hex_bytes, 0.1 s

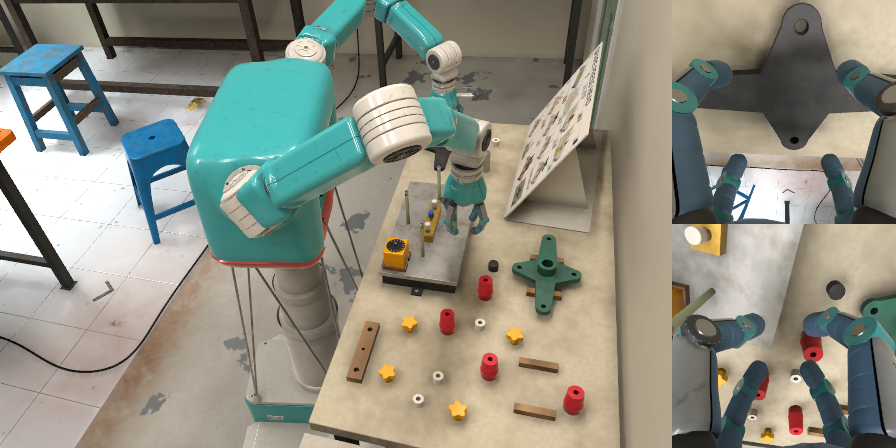R 161 839 924, -2 100 0, 66 2 -75, 41, tips 0 -27 123, 27 0 123, 0 27 123, -27 0 123. L 184 927 1418, -1 100 0, 51 1 -86, 95, tips 0 54 123, 54 0 123, 0 -54 123, -54 0 123. Base. Camera 983, -8 66 75, 99 13 0

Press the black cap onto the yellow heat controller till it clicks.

84986C8657F07FA607AC68008008008008008008008008008008008008008008008008008003EB800800800800800800800800800800800800800800800
